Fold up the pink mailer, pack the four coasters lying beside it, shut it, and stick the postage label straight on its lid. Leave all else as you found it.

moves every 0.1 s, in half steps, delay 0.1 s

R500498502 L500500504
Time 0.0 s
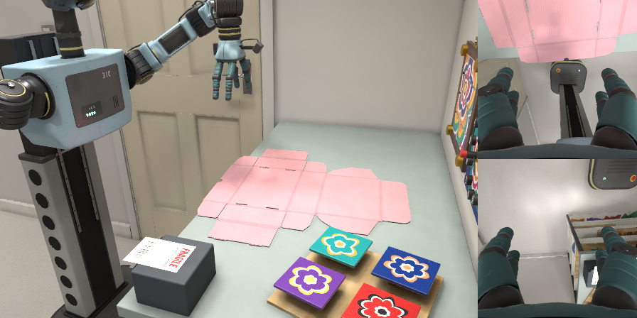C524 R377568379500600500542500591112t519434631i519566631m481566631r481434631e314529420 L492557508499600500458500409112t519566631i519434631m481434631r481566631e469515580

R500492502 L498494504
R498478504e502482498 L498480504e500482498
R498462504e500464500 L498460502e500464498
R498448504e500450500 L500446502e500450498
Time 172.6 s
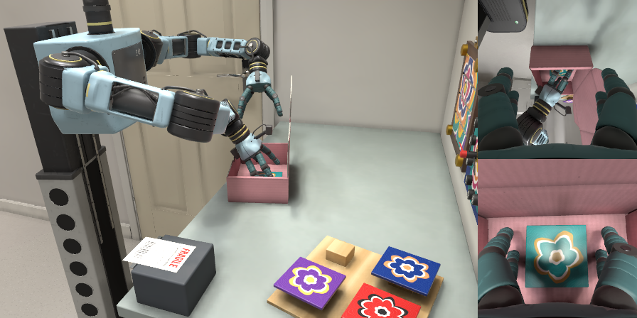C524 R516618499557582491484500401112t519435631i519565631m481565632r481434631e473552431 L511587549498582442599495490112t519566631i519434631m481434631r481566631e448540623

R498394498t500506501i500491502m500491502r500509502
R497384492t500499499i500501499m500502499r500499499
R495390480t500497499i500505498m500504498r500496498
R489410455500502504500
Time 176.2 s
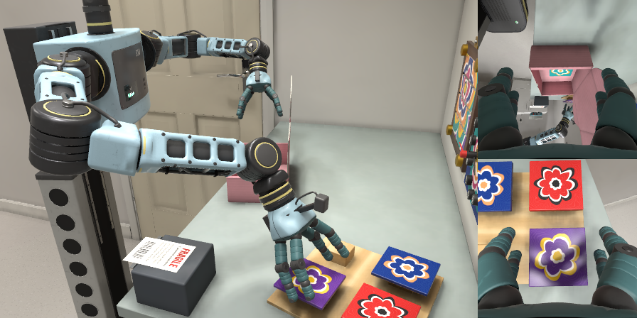C524 R528610380544582464437500422109t519437632i519562631m481562632r481438632e433542379 L511587549498582442599495490112t519566631i519434631m481434631r481566631e448541623

Rt500499499i500503499m500502499r500497499
hold
Rt500502500i500500499m500499499r500500499
Rt500503501i500496501m500497501r500504501
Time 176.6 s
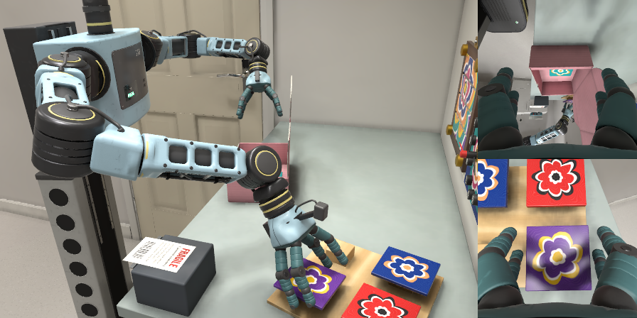C524 R528613380545582464437500422107t519438631i519561632m481562632r481439632e434543380 L511587549498582442599495490112t519566631i519434631m481434631r481566631e448541623

Rt500502500i500498500m500498499r500502499
Rt500503500i500495501m500496501r500504501
Rt500500499i500500499m500500499r500499499
Rt500503501i500494501m500495501r500505501
Rt500502500i500499499m500498499r500502499
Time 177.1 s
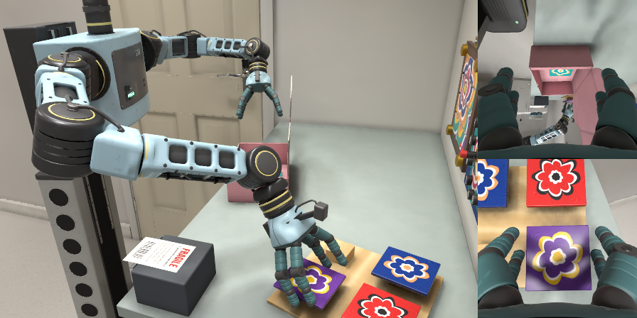C524 R528613380545582464437500422100t519442631i519558632m481558632r481442632e434543380 L511587549498582442599495490112t519566631i519434631m481434631r481566631e448541623

Rt500503501i500497501m500497501r500504501
Rt500501499i500501499m500500499r500500499
Rt500503500i500495501m500495501r500505501
Rt500507501i500488501m500488501r500512501
Rt500499499i500501499m500501499r500499499
Rt500498499i500504499m500503499
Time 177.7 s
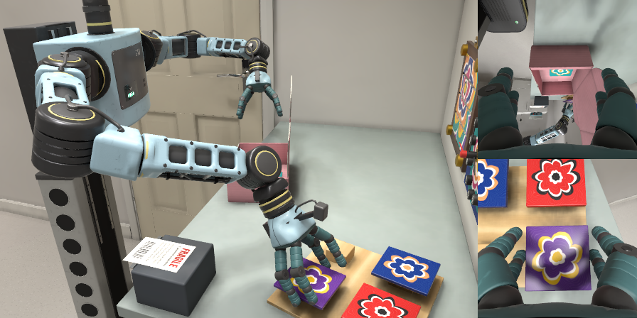C524 R528613380545582464437500422089t519447632i519552632m481554632r481446632e434543380 L511587549498582442599495490112t519566631i519434631m481434631r481566631e448541623

Rt500501500i500501500m500497501r500504501
Rt500508501i500490501m500488502r500513502
Rt500513501i500482501m500481502r500519502
Ri500484500m500482501r500518501
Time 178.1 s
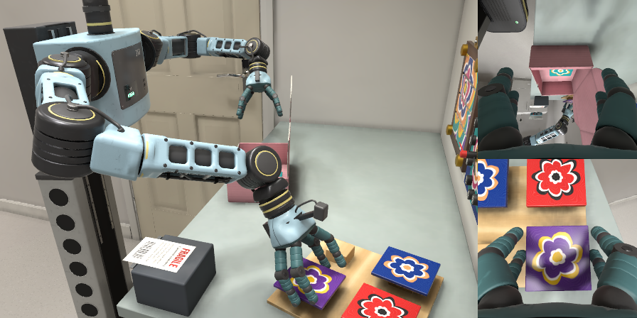C524 R528613380545582464437500422086t519449632i519550632m481554632r481447632e434543380 L511587549498582442599495490112t519566631i519434631m481434631r481566631e448541623

Rt500494499i500508498m500499499r500500499
hold
Rm500499499r500500499
Rt500499499i500501499m500499500
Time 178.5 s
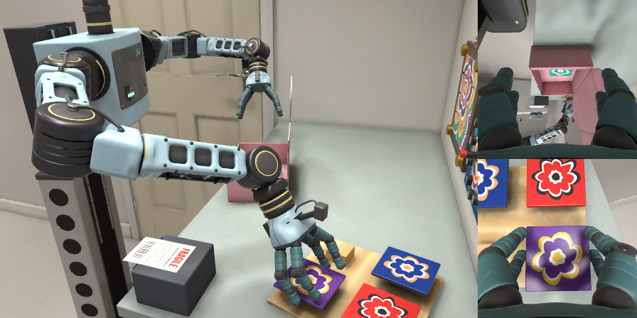C524 R528613380545582464437500422080t519451632i519546632m481555631r481446631e434543380 L511587549498582442599495490112t519566631i519434631m481434631r481566631e448541623

Rt500505500i500491500m500493501r500507501
Rt500510501i500484501m500487502r500514502
Rt500512501i500481500m500481502r500519502
Rt500499500i500501500m500498500r500502500
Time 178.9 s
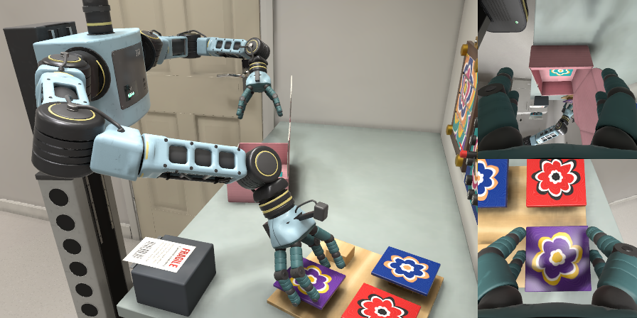C524 R528613380545582464437500422074t519453631i519543631m481554631r481447631e434543380 L511587549498582442599495490112t519566631i519434631m481434631r481566631e448541623

Rt500499500i500500499m500493501r500507501
Rt500495499i500511499m500491500r500508500
Rm500489500r500510500
Ri500507500m500488500r500511500
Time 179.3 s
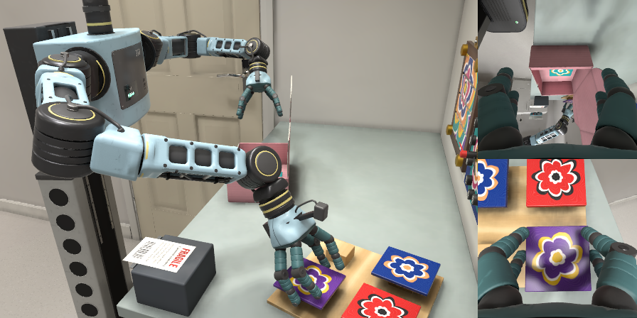C524 R528613380545582464437500422069t519455632i519540631m481554631r481447631e434543380 L511587549498582442599495490112t519566631i519434631m481434631r481566631e448541623

Rm500487500r500512500
Rm500486500r500514500
Rm500485500r500515500
Rm500484500r500517501
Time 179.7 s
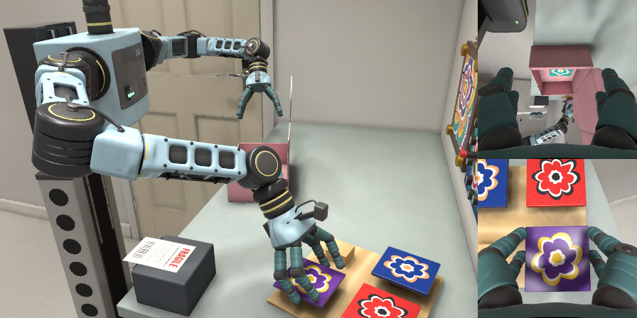C524 R528613380545582464437500422077t519453631i519546631m481553630r481447630e434543380 L511587549498582442599495490112t519566631i519434631m481434631r481566631e448541623

Rm500483501r500518501
Rm500482501r500519501
R498498502m500480501r500520501
Rm500479501r500522501
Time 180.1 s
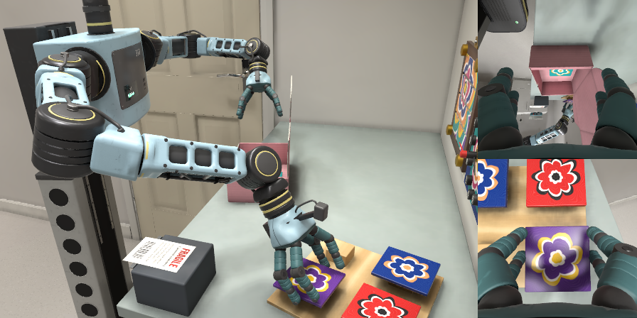C524 R528613380545582464437500422077t519453631i519546631m481553630r481447630e434543380 L511587549498582442599495490112t519566631i519434631m481434631r481566631e448541623

Rm500478501r500523501
Rm500477501r500524501
Rm500475501r500525501
Rm500474501r500526501
Rm500473500r500527500
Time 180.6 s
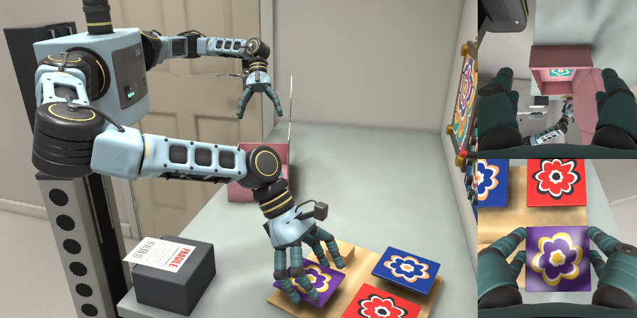C524 R528613381545582464437500422077t519453631i519546631m481553630r481448630e434543380 L511587549498582442599495490112t519566631i519434631m481434631r481566631e448541623

R498486502m500472500r500528500
R498464502m500470500r500530500
R493440510m500469499r500531499
R488422525m500468499r500532499
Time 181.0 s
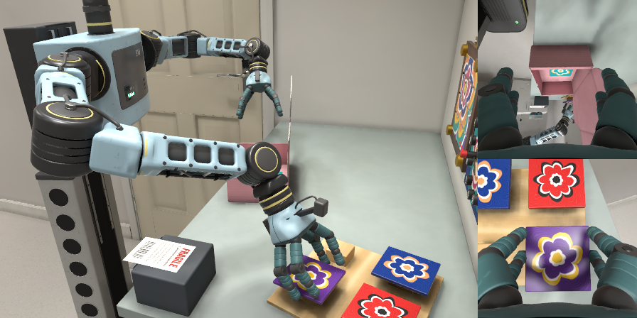C524 R528610381545582464437500422077t519453631i519546631m481553630r481448630e433542380 L511587549498582442599495490112t519566631i519434631m481434631r481566631e448541623

R481416545500498500500m500467499r500533499
R474414562500496502500m500466498r500534498e488472493
R468424582502490502500m500465498r500535498
R461442600502480506500m500464498r500536497
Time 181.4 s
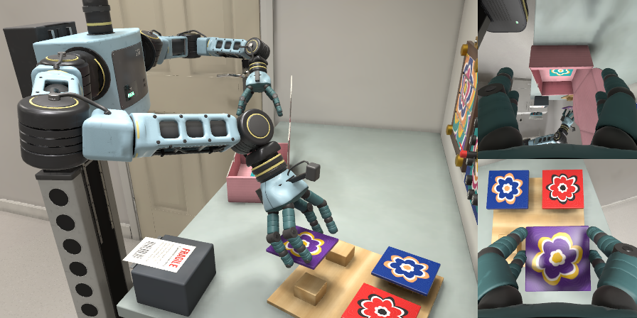C524 R525596388545582465438500421077t519453631i519546631m481552630r481448630e431539378 L511587549498582442599495490112t519566631i519434631m481434631r481566631e448541623

R456462613503470508500m500462497r500537497
R451480625503462510500m500461497r500538497
R447490633505458510500m500460497r500539496
R446496637505456512500m500459496r500540496
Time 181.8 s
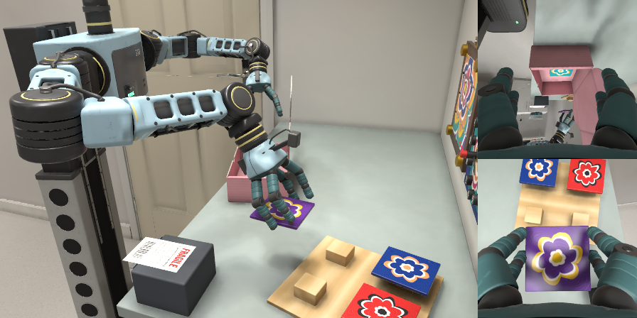C524 R518590407547584474452499412077t519453631i519546631m481552630r481448630e430536378 L511587549498582442599495490112t519566631i519434631m481434631r481566631e448540623

R450498639505456510500r500541495
R458500641505460510500m500458495r500542495e549496519
R466500644506468506500m500457495r500543494e564498529
R476500645504476504500m500456494r500544494e583498542
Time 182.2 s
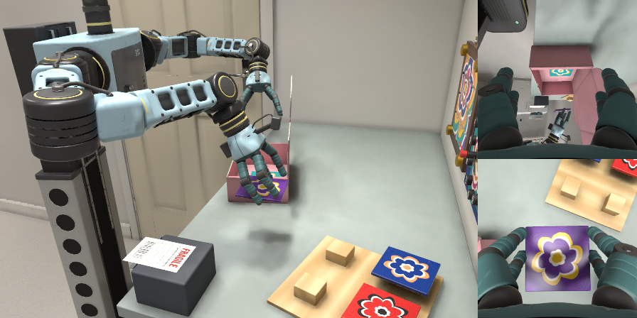C524 R511590430547587487475499403077t519453631i519546631m481552630r481448630e433536379 L511587549498582442599495490112t519566631i519434631m481434631r481566631e449540623

R488498648502484500500m500455494r500545494e600502559
R498498646500490496500m500454494e609500576
R504500645500494494500m500453493r500546493e608506590
R508500641500498494500r500547493e601504597
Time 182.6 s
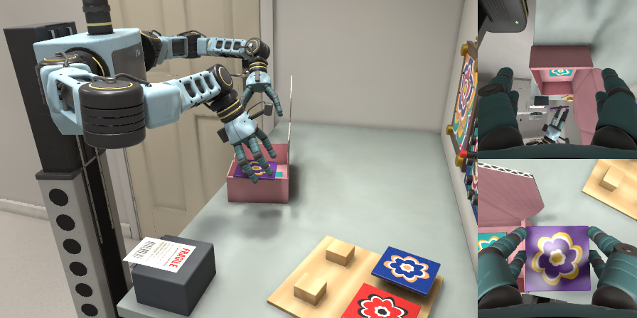C524 R509590455548587491483499401077t519453631i519546631m481552630r481448630e449536388 L511587549498582443599495490112t519566631i519434631m481434631r481566631e449541623

R511500635501498492500e591510607
R513500627501500492500r500548493e579506608
R516500617501500492500e565508607
R516500609501500492500
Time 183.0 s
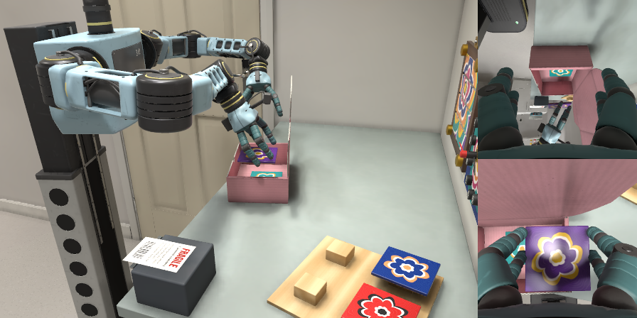C524 R512590477551585491484499401077t519453631i519546631m481552630r481448631e465537405 L511587549498582442599495490112t519566631i519434631m481434631r481566631e448540623

R517502603501498490500
R519502600501498490500
R514502581501498492500
R508500551
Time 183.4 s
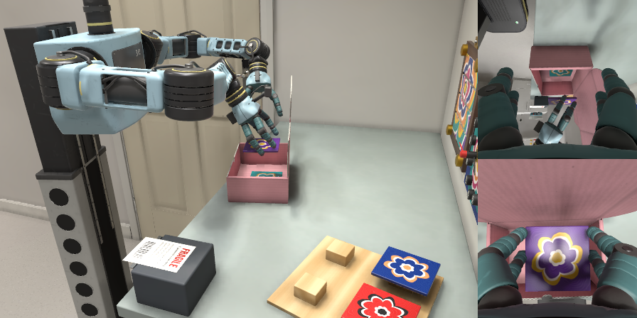C524 R515591495555583491484500401077t519453631i519546631m481552630r481448631e473538422 L511587549498582442599495490112t519566631i519434631m481434631r481566631e448541623

R503498520
hold
hold
hold
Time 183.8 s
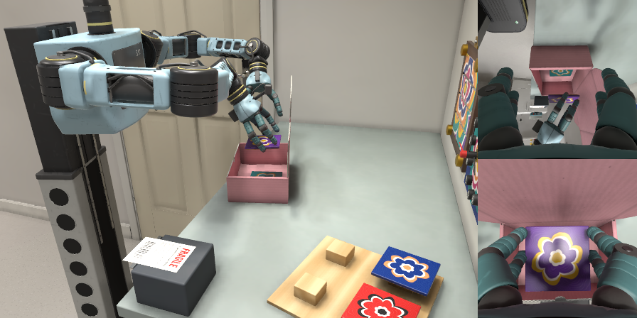C524 R516591499556582491484500401077t519453631i519546631m481552630r481448631e475539429 L511587549498582442599495490112t519566631i519434631m481434631r481566631e448541623

hold
hold
hold
R498498496
hold
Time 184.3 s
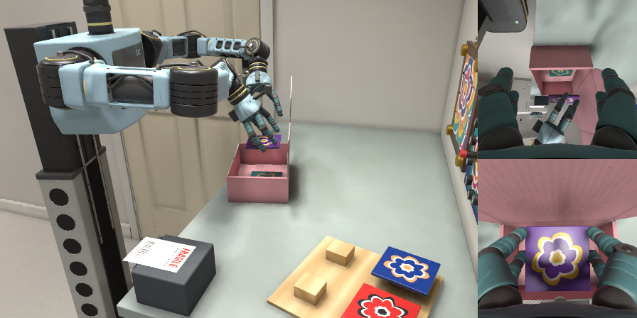C524 R516591499557582491484500401077t519453631i519546631m481552630r481448631e475539429 L511587549498582442599495490112t519566631i519434631m481434631r481566631e448541623

hold
hold
R496526498
R496554498
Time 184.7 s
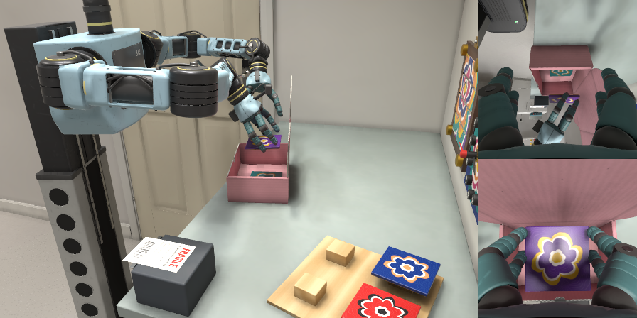C524 R516591499557582491484500401077t519453631i519546631m481552630r481448631e475539428 L511587549498582442599495490112t519566631i519434631m481434631r481566631e448541623

R494578498
R496586498
R496590498
R496588498
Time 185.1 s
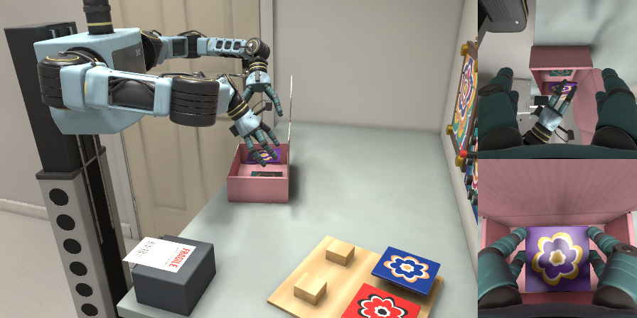C524 R516604499556582491484500401077t519453631i519546631m481552630r481448631e474544429 L511587549498582442599495490112t519566631i519434631m481434631r481566631e448541623

R496572498
R496554498t500498500i500502500m500454494r500546494
R496536498
R498522498t500495500i500505500m500457496r500543496
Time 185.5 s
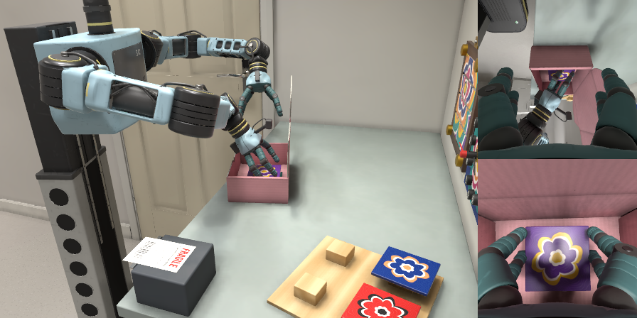C524 R516616499556582491484500401079t519452631i519547631m481552630r481448631e473550431 L511587549498582442599495490112t519566631i519434631m481434631r481566631e448541623

hold
R496504500
Rm500457496
Rt500497500i500504500m500460498r500540498
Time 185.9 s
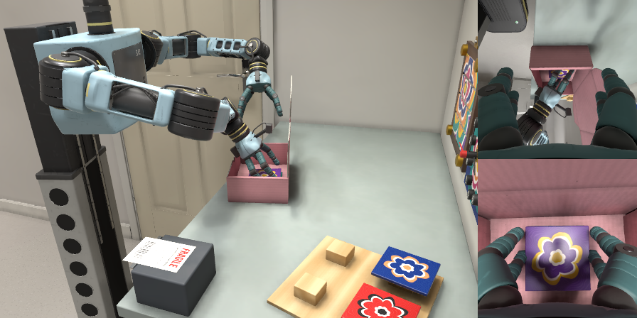C524 R516618499557582491484500401087t519448631i519551631m481552631r481448631e473551431 L511587549498582442599495490112t519566631i519434631m481434631r481566631e448541623

Rt500497500
Rm500461499r500539499
hold
Rt500496500i500504500m500465500r500536500
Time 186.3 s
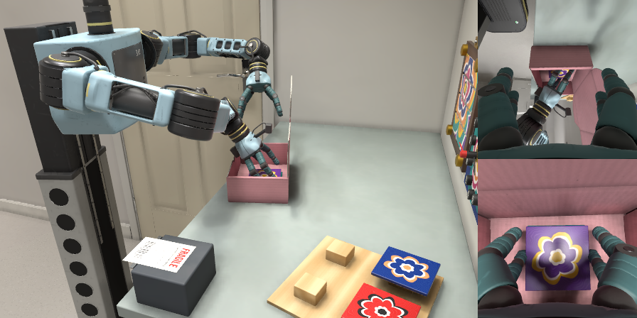C524 R516618499557582491484500401093t519446631i519554631m481552632r481448632e473551431 L511587549498582442599495490112t519566631i519434631m481434631r481566631e448541623

Rm500466501r500534501
Rm500467501r500533501
Rm500468500r500532500
Rt500497500i500504500m500472502r500528502
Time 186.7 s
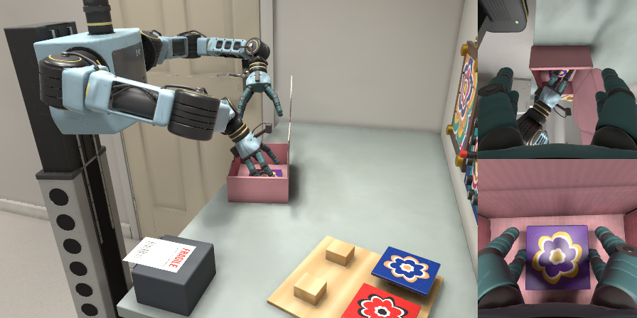C524 R516618499556582491484500401101t519442631i519558631m481552633r481447633e473551431 L511587549498582442599495490112t519566631i519434631m481434631r481566631e448541623

Rt500497500m500474502r500526502
Rm500476502r500525502
Rm500478502r500523502
Rt500496500i500504500m500483504r500518504
Ri500503500m500485504r500516504
Rm500487503r500513503
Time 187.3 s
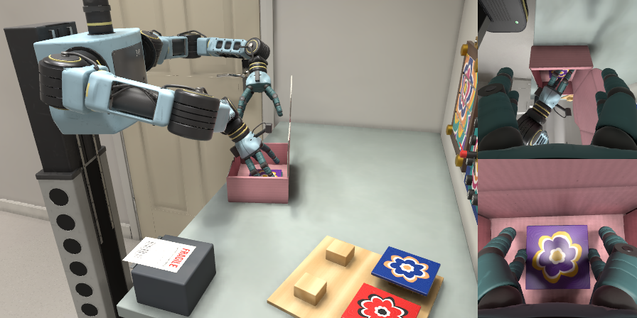C524 R515618499556582491484500401111t519436631i519564631m481553635r481447635e473551431 L511587549498582442599495490112t519566631i519434631m481434631r481566631e448541623

Rm500489502r500511502
Rm500492501r500509502
Rm500494501r500507501
Rm500496501r500505501
Rm500498500r500503500
Rm500500499r500501500
Rm500502499r500498499
Rm500504499r500497499
Ri500501500m500506498r500495498
Rm500508498r500493498
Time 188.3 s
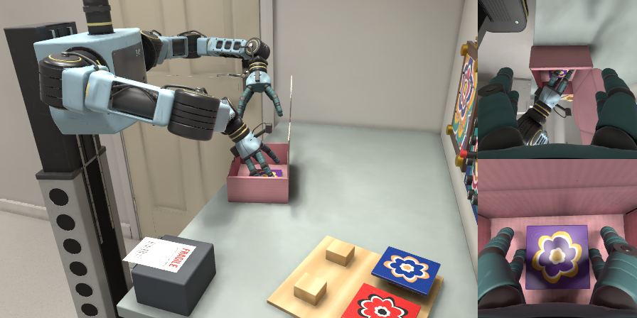C524 R516618499556582491484500401112t519435631i519565631m481556634r481444634e473551431 L511587549498582442599495490112t519566631i519434631m481434631r481566631e449541623

Rt500499500m500508498r500492498
hold
Rm500503499r500496499
Rr500498499
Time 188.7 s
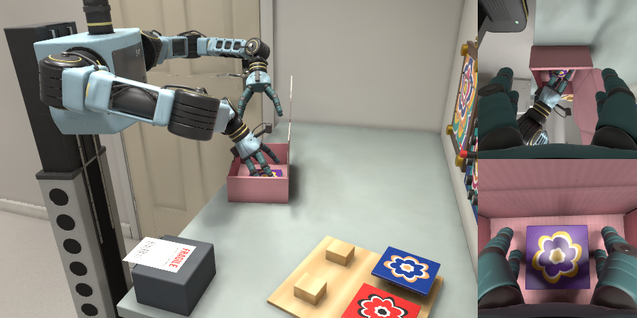C524 R516618499556582491484500401112t519434631i519566631m481565632r481436632e473551431 L511587549498582442599495490112t519566631i519434631m481434631r481566631e448541623

hold
hold
R498474498t500503501i500497501m500497501r500503501
R498448498t500507502i500490503m500491503r500509503
R498416498t500503501i500496501m500496501r500504501
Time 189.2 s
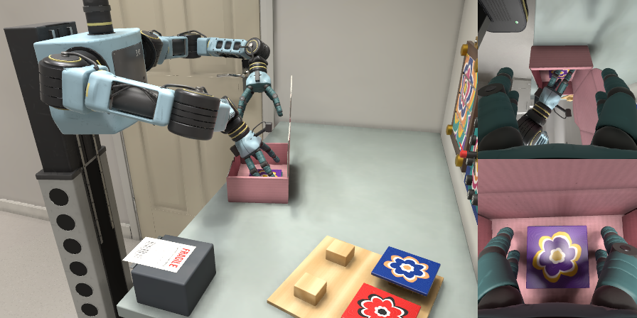C524 R516616499557582491484500401112t519435631i519565631m481565632r481435632e473551431 L511587549498582442599495490112t519566631i519434631m481434631r481566631e448541623

R498396496t500505501i500491502m500491502r500509502
R497390492t500499500i500501500m500501500r500499500
R493394479t500504501i500494501m500495501r500505501
R487414453498500498500t500497499i500506498m500506498r500494498
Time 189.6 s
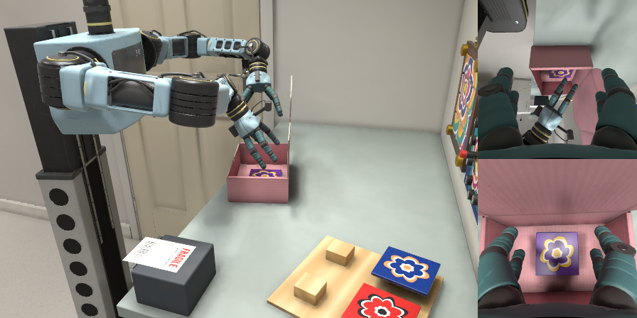C524 R515599498557582492485501401104t519439633i519558633m481559634r481441633e474544428 L511587549498582442599495490112t519566631i519434631m481434631r481566631e448541623

R481438425
R475466394
R473486372t500498499
R474496360500502502500m500501499r500499499
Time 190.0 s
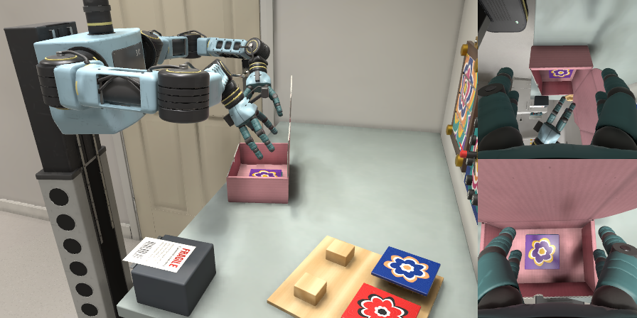C524 R513590486558581492485500401110t519437632i519563632m481563632r481437632e471538418 L511587549498582442599495490112t519566631i519434631m481434631r481566631e448541623

R476500354500502506500
R480502352501502512500
R484502353501502514500
R492504355501502514500
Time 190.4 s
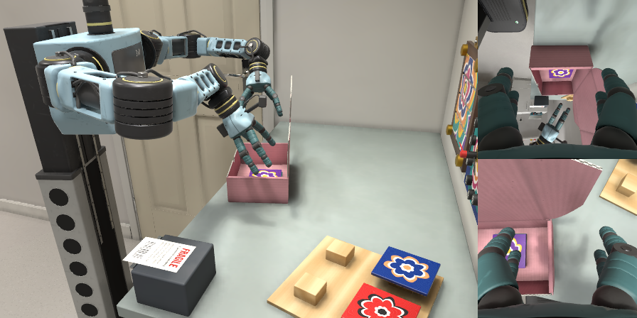C524 R509589462554584492485501401111t519436631i519563631m481563631r481437631e458536397 L511587549498582442599495490112t519566631i519434631m481434631r481566631e448541623

R504504360501504512500
R521506369499508508500
R541508379498512504500
R562512388496518498500e475496486
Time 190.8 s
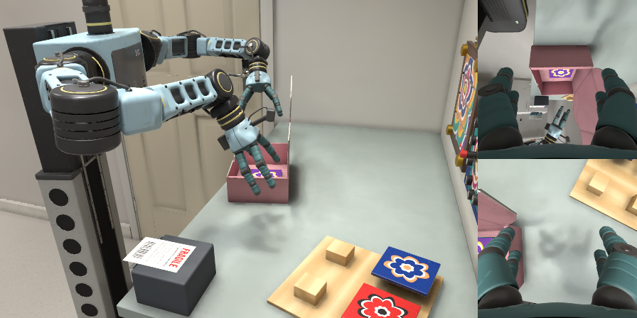C524 R511590439549587491482500402111t519436631i519563631m481563631r481436631e441536383 L511587549498582442599495490112t519566631i519434631m481434631r481566631e448541623

R581514397495520492500
R597514404493524487500
R605514409493526485500
R608516411491526483500
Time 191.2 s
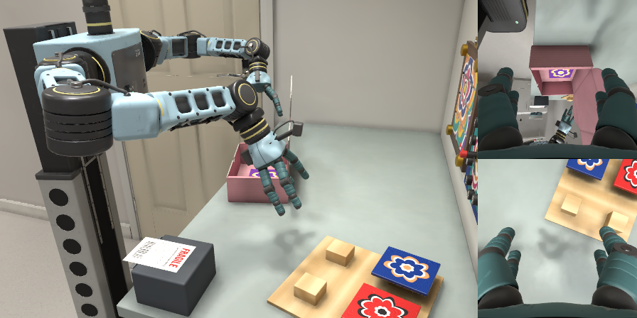C524 R525593422550585483471499404111t519436631i519563631m481563631r481436631e438536381 L511587549498582442599495490112t519566631i519434631m481434631r481566631e448541623

R610516413491526481500
R612518416491526481500
R612516416491528481500
R612516416491528481500
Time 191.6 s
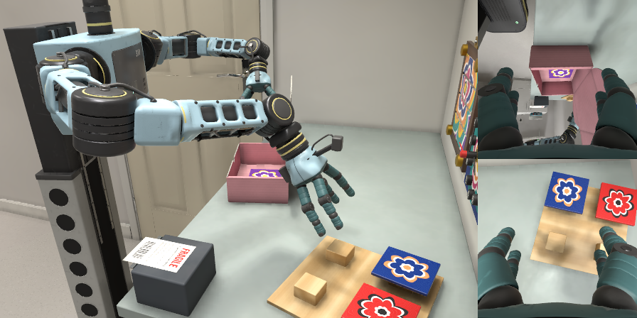C524 R544596407554579472456498410111t519436631i519563631m481563631r481436631e446538386 L511587549498582442599495490112t519566631i519434631m481434631r481566631e448541623

R612516414491526481500
R612516414491526481500
R606516419491524481500
R574510445495518486500
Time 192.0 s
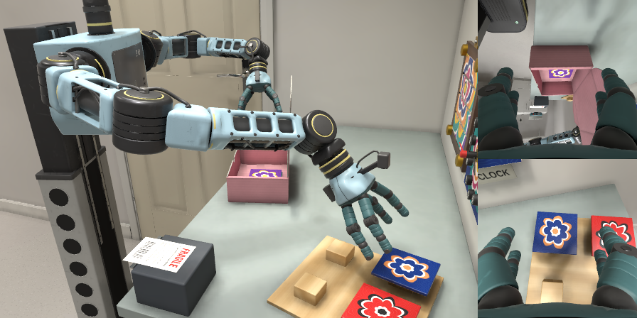C524 R563599392555573460443499418112t519436631i519563631m481563631r481436631e457542396 L511587549498582443599495490112t519566631i519434631m481434631r481566631e448541623

R538504473
hold
hold
hold
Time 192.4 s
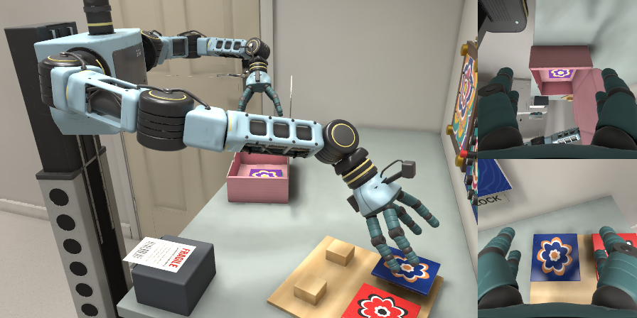C524 R570600386556570456438500422112t519436631i519563631m481564631r481436631e464545405 L511587549498582442599495490112t519566631i519434631m481434631r481566631e448541623

R500500502498500500500
hold
R498498502
hold
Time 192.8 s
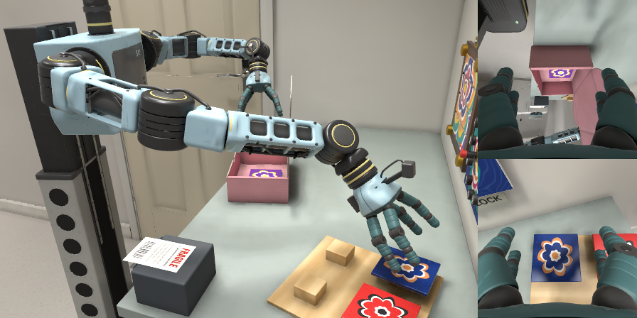C524 R571600386556570455438500422112t519436631i519563631m481564631r481436631e464545406 L511587549498582442599495490112t519566631i519434631m481434631r481566631e448541623

hold
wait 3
R496500502
hold
hold
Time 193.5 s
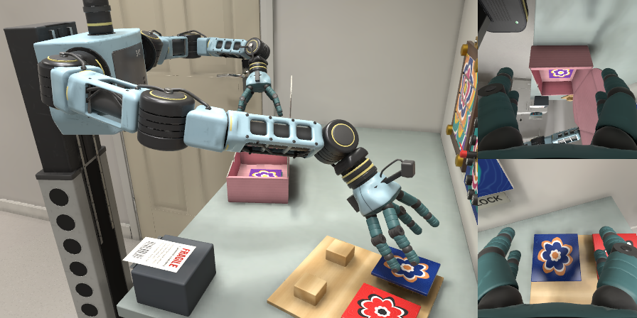C524 R571600387556569455438500422112t519436631i519563631m481564631r481436631e464545406 L511587549498582442599495490112t519566631i519434631m481434631r481566631e448541623

hold
R502520500
R508540499
R508552499
R504550500t500501500m500499500r500501500
